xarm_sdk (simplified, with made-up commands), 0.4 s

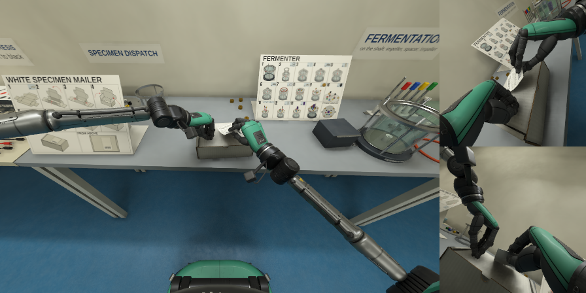R 542 -47 943, 70 51 -50, 47 19 86, 0, tips 15 40 124, 21 51 125, 4 53 124, -13 45 121, -28 49 110. L 549 44 904, 13 -14 -98, -68 71 -19, 0, tips 15 -47 122, 22 -54 126, 4 -49 124, -13 -51 122, -27 -53 109. Base. Head 0 40. Camera 138 0 1295, 68 0 -73, 0 -100 0
right.set_servo_cartesian([541.9, -47.3, 943.0, 120.2, -6.2, 122.7])
right.set_gripper_position(0)
right.move_thumb(14.7, 40.1, 124.1)
right.move_index(20.9, 50.6, 125.4)
right.move_middle(3.8, 53.4, 124.2)
right.move_ring(-12.5, 45.4, 121.1)
right.move_little(-27.7, 48.7, 109.6)
left.set_servo_cartesian([548.6, 44.5, 904.0, -169.0, -0.1, -136.5])
left.set_gripper_position(0)
left.move_thumb(15.0, -46.6, 122.4)
left.move_index(21.7, -53.8, 125.7)
left.move_middle(4.2, -49.4, 124.3)
left.move_ring(-12.5, -51.2, 121.7)
left.move_little(-27.3, -52.8, 109.2)
base.move(0.0, 0.0, 0.0)
head.move(0.0, 40.0)

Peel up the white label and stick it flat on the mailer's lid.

right.set_servo_cartesian([547.1, -47.1, 951.7, 119.1, -7.9, 122.8])
right.move_thumb(15.5, 47.3, 122.0)
right.move_index(20.3, 43.7, 122.7)
right.move_middle(3.8, 50.4, 123.2)
right.move_ring(-12.5, 45.3, 121.0)
right.move_little(-27.7, 48.6, 109.6)
left.set_servo_cartesian([548.7, 45.5, 899.6, -169.3, -0.2, -136.4])
left.move_thumb(16.1, -55.2, 119.1)
left.move_index(20.6, -45.4, 122.6)
left.move_middle(4.5, -46.4, 123.1)
left.move_little(-27.4, -53.5, 109.2)
